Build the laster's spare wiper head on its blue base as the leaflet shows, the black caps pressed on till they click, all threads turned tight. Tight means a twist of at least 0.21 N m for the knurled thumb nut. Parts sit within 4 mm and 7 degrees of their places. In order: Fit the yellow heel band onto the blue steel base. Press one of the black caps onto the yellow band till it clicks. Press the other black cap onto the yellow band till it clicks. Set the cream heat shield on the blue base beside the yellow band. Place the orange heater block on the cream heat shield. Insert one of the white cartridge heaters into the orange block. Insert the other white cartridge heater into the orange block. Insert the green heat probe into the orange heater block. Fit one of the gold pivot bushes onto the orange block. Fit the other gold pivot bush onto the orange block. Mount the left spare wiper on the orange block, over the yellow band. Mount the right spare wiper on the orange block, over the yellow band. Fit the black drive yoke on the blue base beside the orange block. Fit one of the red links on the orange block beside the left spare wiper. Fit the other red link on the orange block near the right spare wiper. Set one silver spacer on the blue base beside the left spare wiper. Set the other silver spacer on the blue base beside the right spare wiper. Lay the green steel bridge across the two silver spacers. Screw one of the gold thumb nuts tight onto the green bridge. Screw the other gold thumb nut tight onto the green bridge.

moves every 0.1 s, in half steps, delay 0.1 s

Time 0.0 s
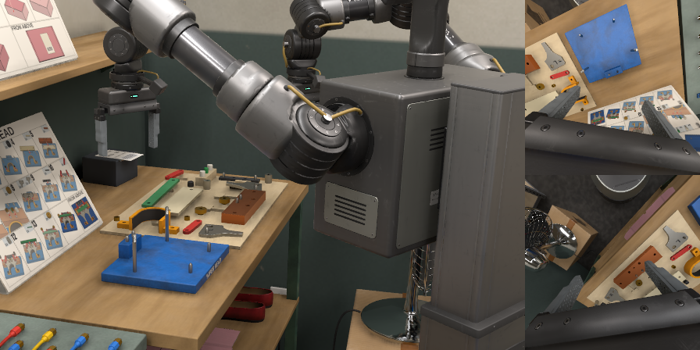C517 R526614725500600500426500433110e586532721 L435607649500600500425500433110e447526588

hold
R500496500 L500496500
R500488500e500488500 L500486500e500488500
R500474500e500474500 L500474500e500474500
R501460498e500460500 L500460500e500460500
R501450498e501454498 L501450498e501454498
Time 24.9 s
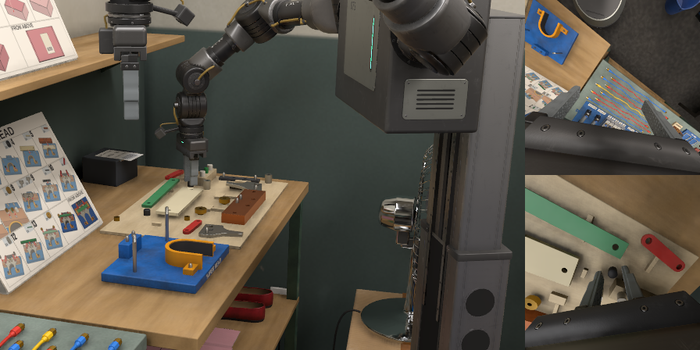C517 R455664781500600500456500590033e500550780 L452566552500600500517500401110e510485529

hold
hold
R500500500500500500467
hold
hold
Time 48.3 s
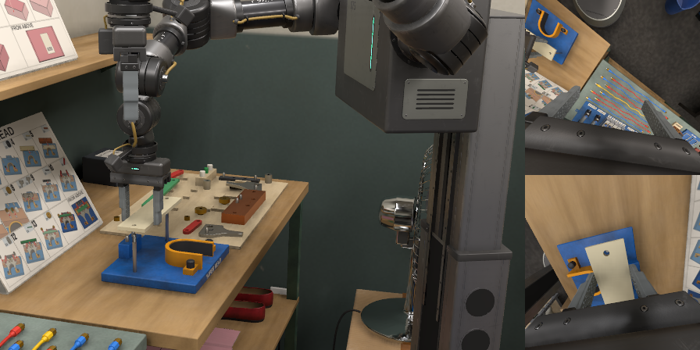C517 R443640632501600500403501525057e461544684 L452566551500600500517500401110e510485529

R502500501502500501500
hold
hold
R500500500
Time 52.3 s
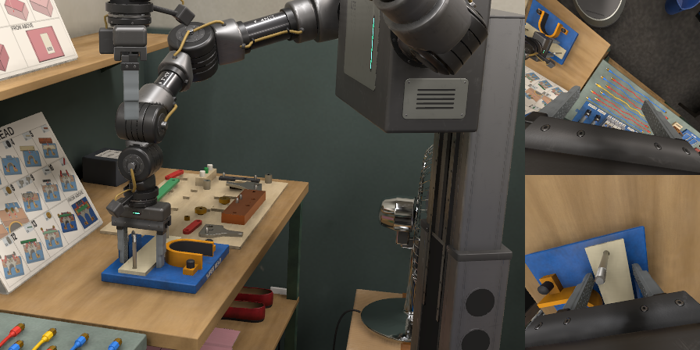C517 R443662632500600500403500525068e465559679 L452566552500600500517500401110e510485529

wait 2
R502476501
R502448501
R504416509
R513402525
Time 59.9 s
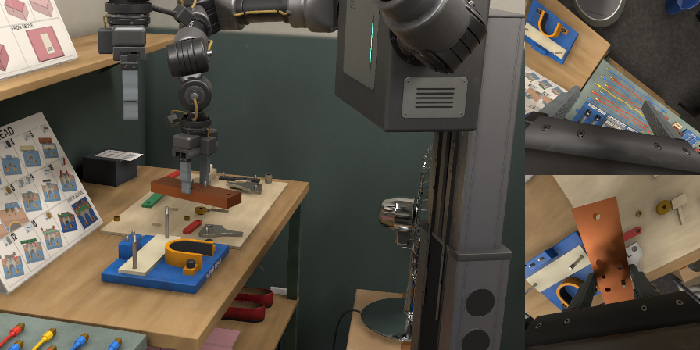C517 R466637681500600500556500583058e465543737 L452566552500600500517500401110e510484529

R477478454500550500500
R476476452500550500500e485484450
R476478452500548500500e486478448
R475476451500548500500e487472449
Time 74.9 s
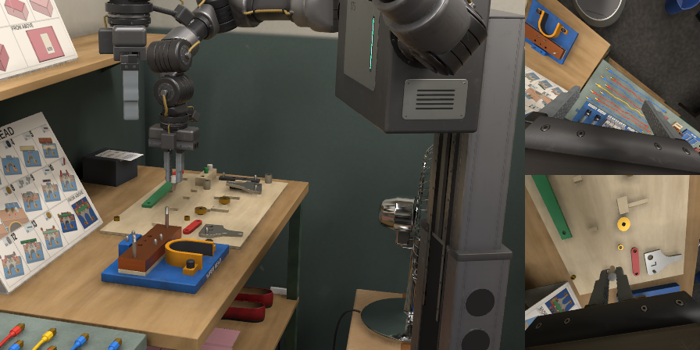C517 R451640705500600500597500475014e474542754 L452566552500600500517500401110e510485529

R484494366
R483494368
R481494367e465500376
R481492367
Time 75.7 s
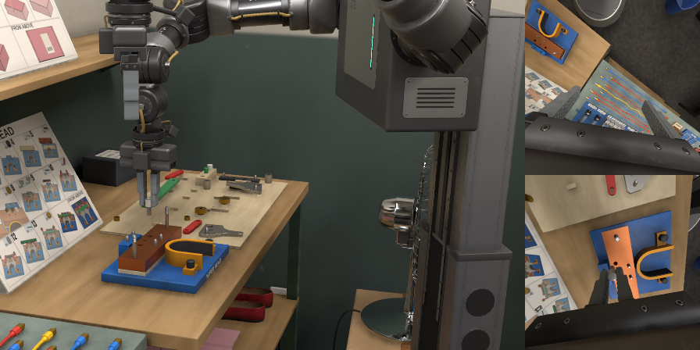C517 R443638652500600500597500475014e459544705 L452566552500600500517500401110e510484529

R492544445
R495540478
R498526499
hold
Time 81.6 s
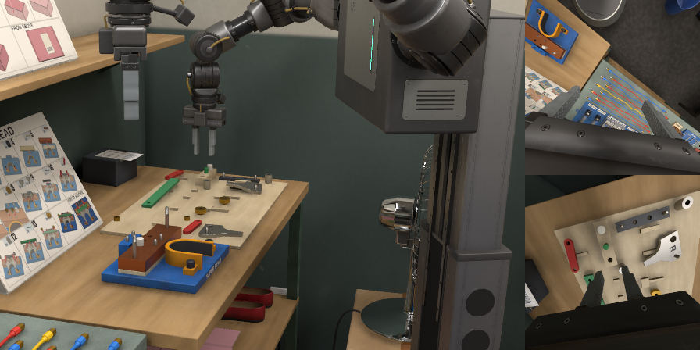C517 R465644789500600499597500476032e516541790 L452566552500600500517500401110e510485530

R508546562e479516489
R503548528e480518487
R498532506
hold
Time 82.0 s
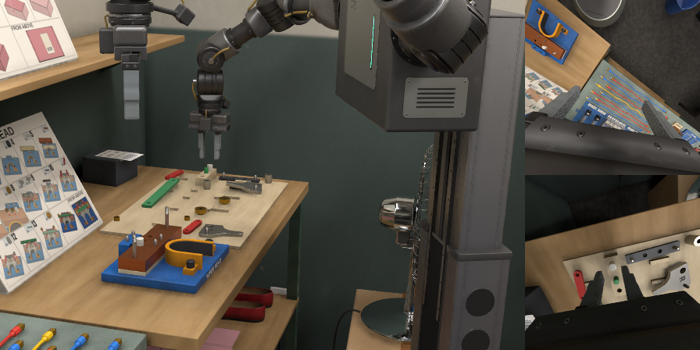C517 R467652803500600500597499476032e513544789 L452566552500600500517500401110e510484529

R501500498
hold
hold
R500514500
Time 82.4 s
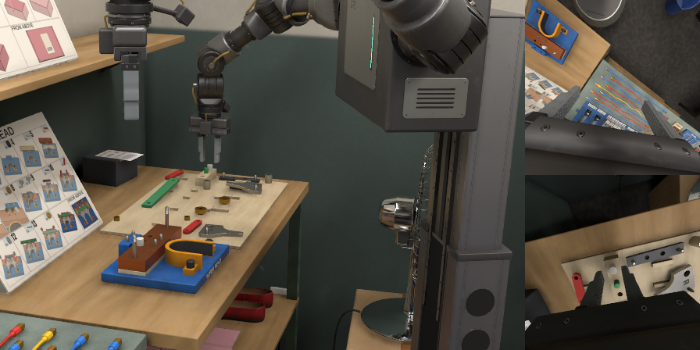C517 R467654803500600500597500476032e512544788 L452566552500600500517500401110e510484529

R501526498
R501528498
R500522500
hold
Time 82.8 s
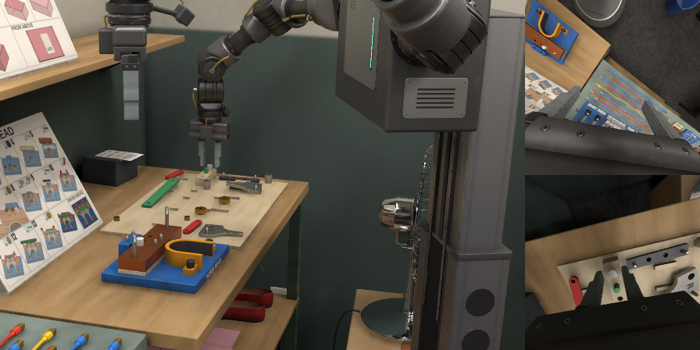C517 R467658803500600500597500476032e511546787 L452566552500600500517500401110e510484529

hold
hold
R502500501500500500468
hold
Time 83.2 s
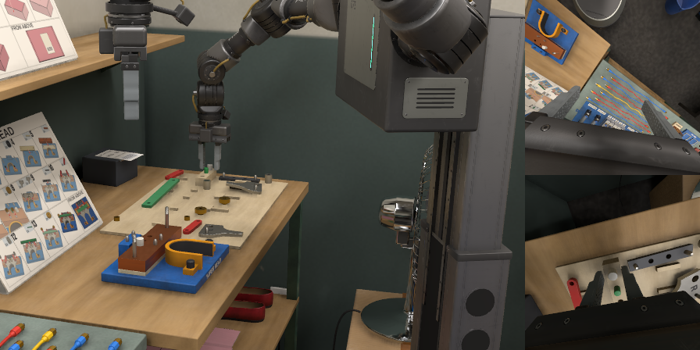C517 R467659803500600500597500476032e510547787 L452566552500600500517500401110e510484529

hold
hold
hold
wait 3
R501476498
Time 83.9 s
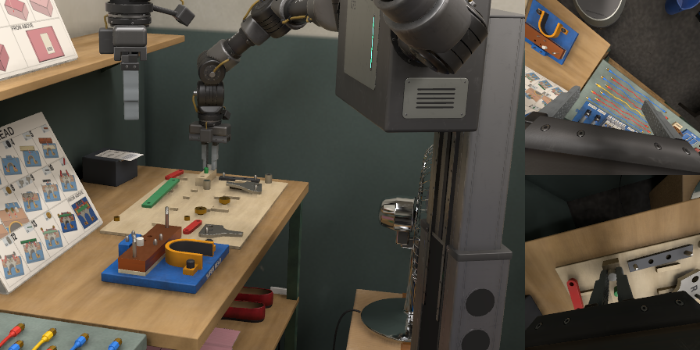C517 R467659803500600500597500476014e510547787 L452566552500600500517500401110e510484529

R499452494
R495430471
R493426441500500500500
R488442407
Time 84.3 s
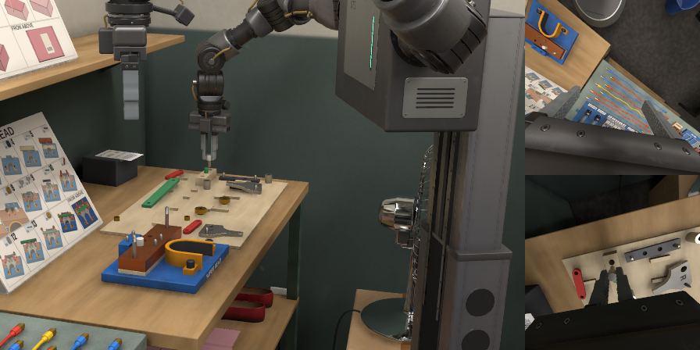C517 R467650800500600500597500476014e514543789 L452566552500600500517500401110e510484529

R482468379
R480488364
R479494363
R480494364
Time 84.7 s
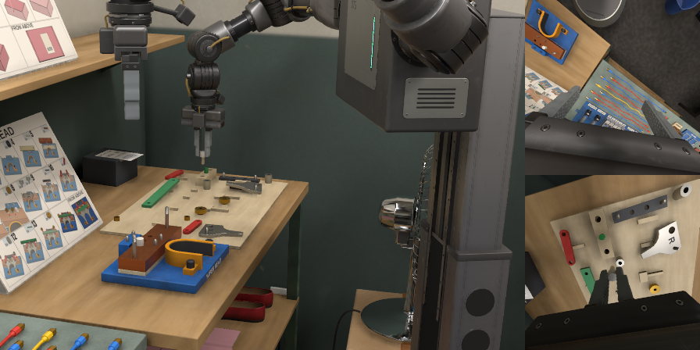C517 R463644777500600501597500476014e514540789 L452566552500600500517500401110e510484529

R481494362
R480492364
R481492362
R480494364e420506439
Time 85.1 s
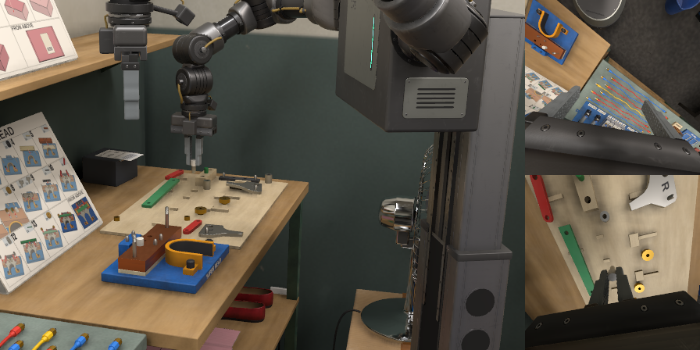C517 R459642750500600500597500476014e502542783 L452566552500600500517500401110e510484529

R480494364e417504430
R479494363e418504424
R482494365e419498415
R481492362e419496403
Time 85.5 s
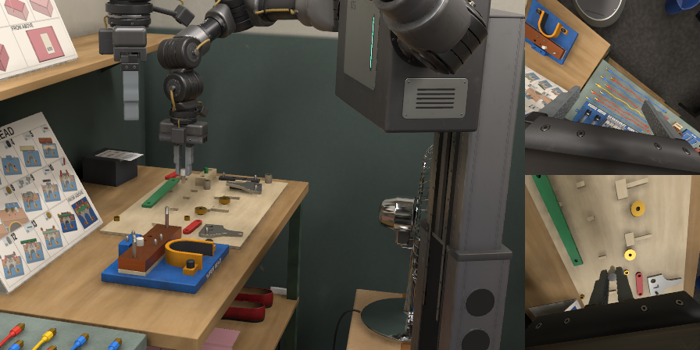C517 R455641723500600500597500476014e486543770 L452566552500600500517500401110e510485529

R482492365e425498398
R480492364
R482494365
R480492364
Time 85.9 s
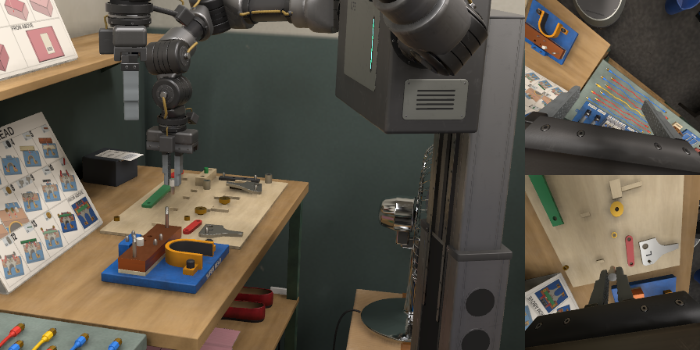C517 R451640696500600500597500476014e471543750 L452566552500600500517500401110e510485530

R482494365
R481492367e464502375
R481496367e472502373
R483510382499500502500e484510388
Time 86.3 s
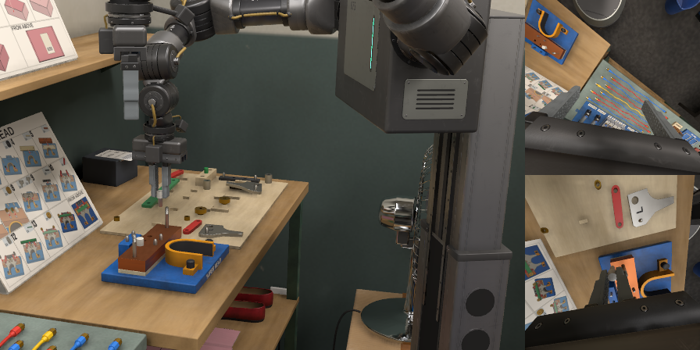C517 R447638670500600500597500476014e462545725 L452566552500600500517500401110e510485529

R487530401e493524400
R491540440
R496542473
R498528496
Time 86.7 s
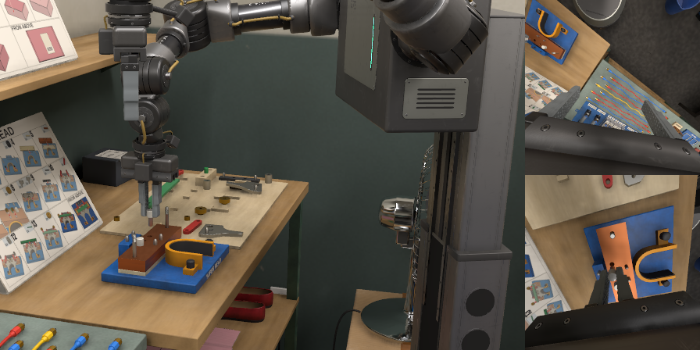C517 R445644652500600500597500476014e460548705 L452566551500600500517500401110e510484529

hold
hold
hold
hold
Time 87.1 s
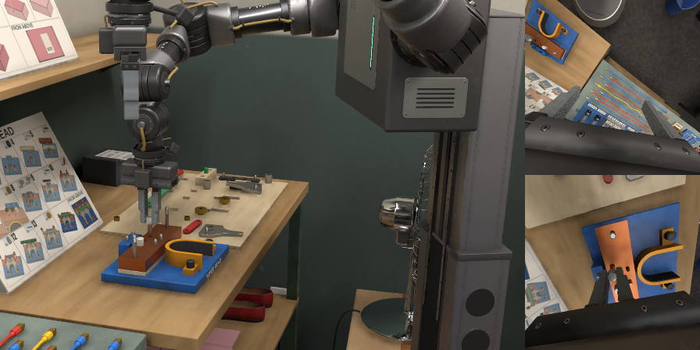C517 R445647652500600500597500476014e460551704 L452566552500600500517500401110e510484529

R500500500
R499506502497500501500
R501510503494500501500
R502510501
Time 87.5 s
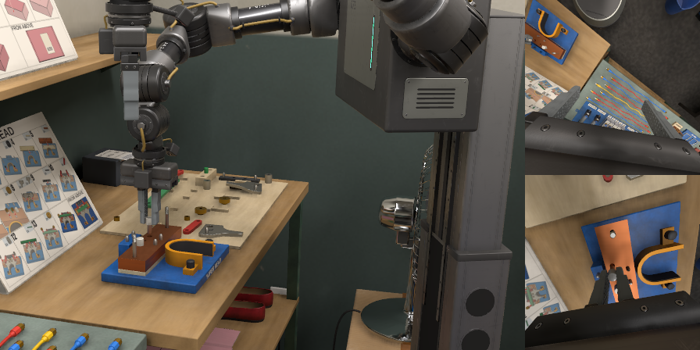C517 R444647652499600499597500476014e460551705 L452566551500600500517500401110e510484529

R502510501497500501500
R500510500
R500512500
R500510500
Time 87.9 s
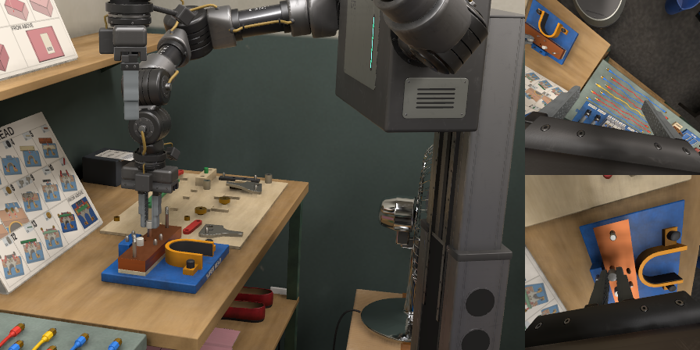C517 R445649652499600497597500476014e460552706 L452566552500600500517500401110e510484529

R500510500
R500510500
R500510500
R500510500
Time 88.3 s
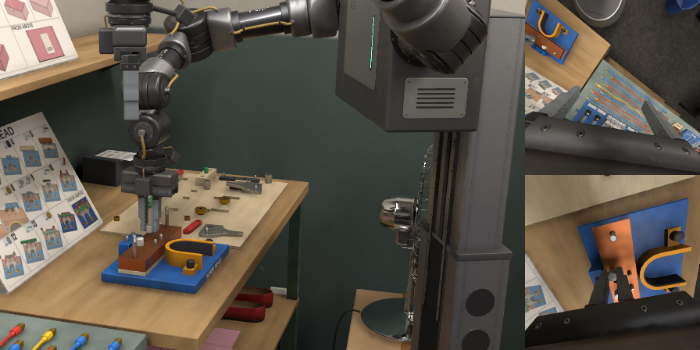C517 R445652652499600497597500476014e461554706 L452566552500600500517500401110e510484529

R500510500
R500510500
R500508500
hold
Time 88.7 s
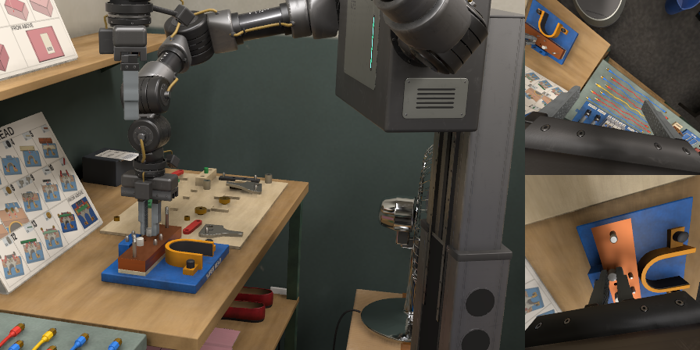C517 R444654652499600497597500476014e461555705 L452566552500600500517500401110e510484529

hold
hold
R500500500500500500510
hold
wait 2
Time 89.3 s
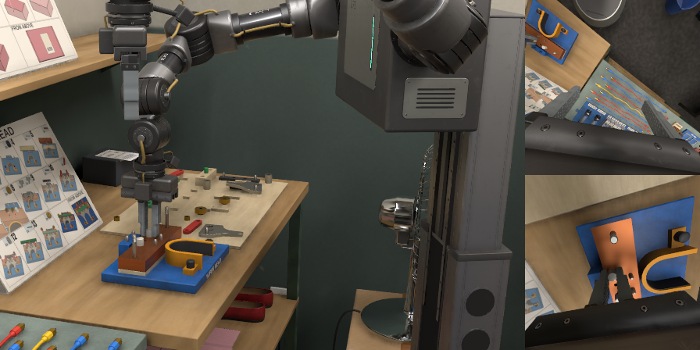C517 R444654652499600497597500476021e461556705 L452566552500600500517500401110e510484529

hold
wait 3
R502472501
R502444508
R505422537
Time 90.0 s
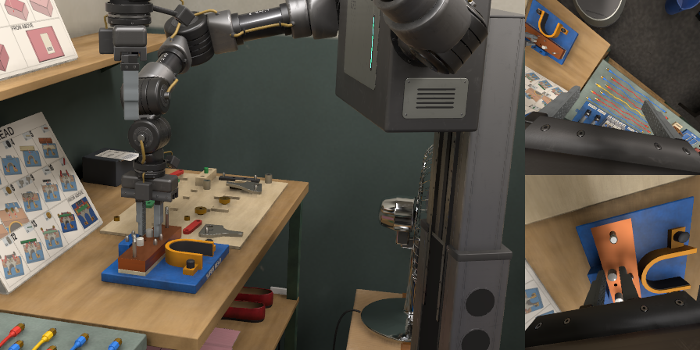C517 R445653653499600497597500476024e461555706 L452566552500600500517500401110e510484529

R511426571
R515448607e510456611
R518478628501500498504e520472617
R520500639e532486625
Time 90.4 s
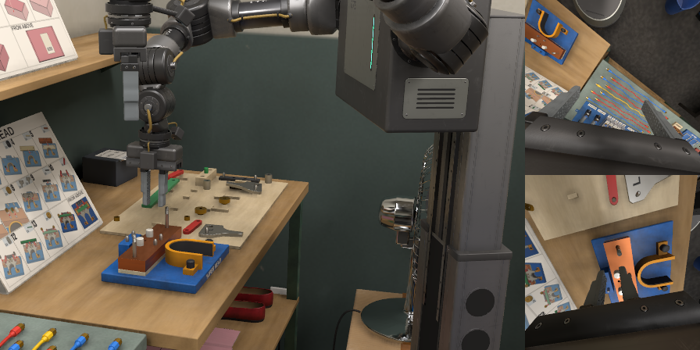C517 R446639664498600497597501476024e461546720 L452566551500600500517500401110e510485529

R519504638e539490620
R520508636
R520506636
R521508637503500499500
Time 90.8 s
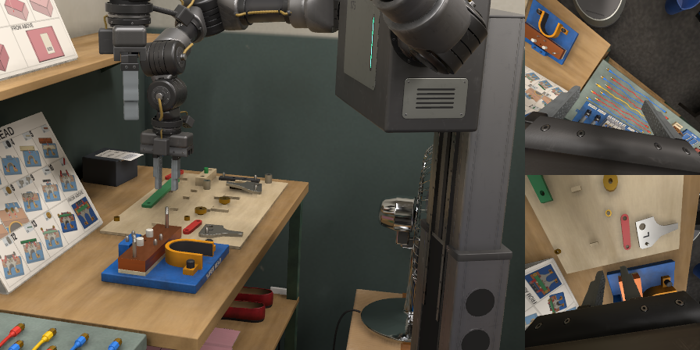C517 R450639691499600497597500476028e469543744 L452566552500600500517500401110e510485529

R520508639
R519508638
R520506639e579490591
R520506636e576490577
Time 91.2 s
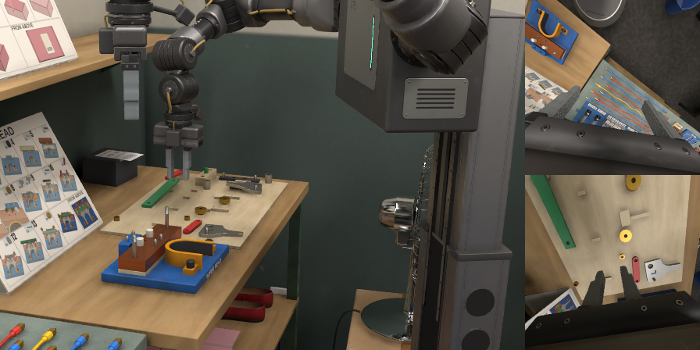C517 R454641719499600498597500476028e482543765 L452566552500600500517500401110e510485529

R520506636e578488571
R520508636503500499500
R519508638
R519506638
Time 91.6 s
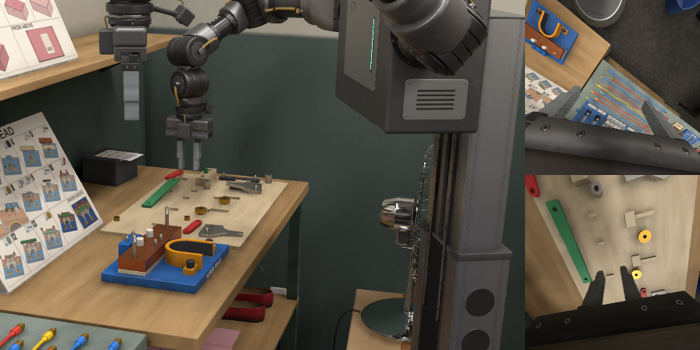C517 R458642745500600499597500476028e498541780 L452566552500600500517500401110e510485530

R520508639
R521506637
R519508633e543496522
R517518622
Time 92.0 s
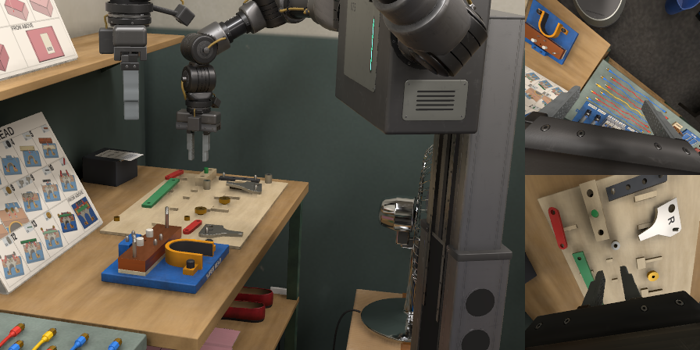C517 R462644773500600499597500476028e511541788 L452566552500600500517500401110e510485530

R513532606
R510546570503500499500
R505548534
R500532507
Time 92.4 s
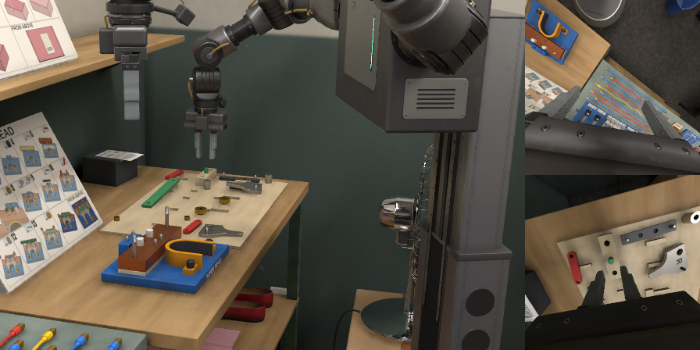C517 R465650794500600499597500476028e514543789 L452566552500600500517500401110e510485529

hold
hold
hold
hold
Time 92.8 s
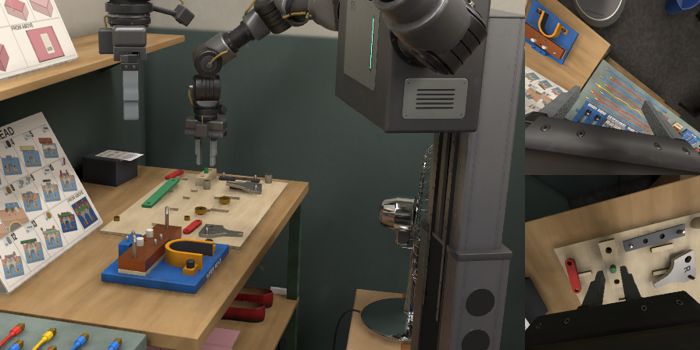C517 R465654795500600500597500476028e512544788 L452566552500600500517500401110e510485529

R501514498
R501526498
R501530498
R500522500
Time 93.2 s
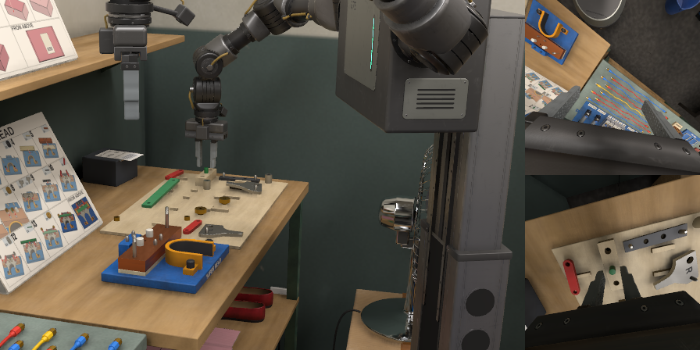C517 R465656795500600500597500476028e511545788 L452566552500600500517500401110e510485529

R500512500
hold
hold
R501500498500502500472
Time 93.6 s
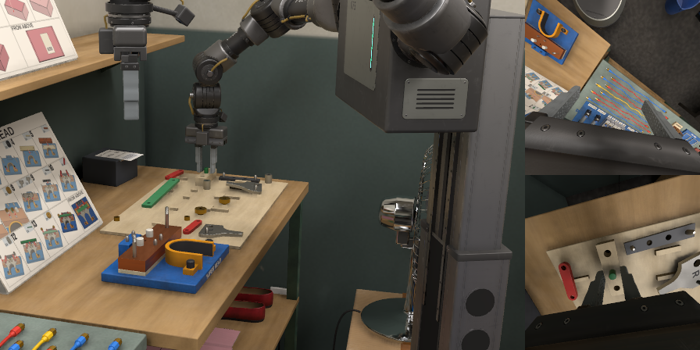C517 R465659795500600500597500476028e510547787 L452566552500600500517500401110e510485529

hold
R500500500500500500500
hold
hold
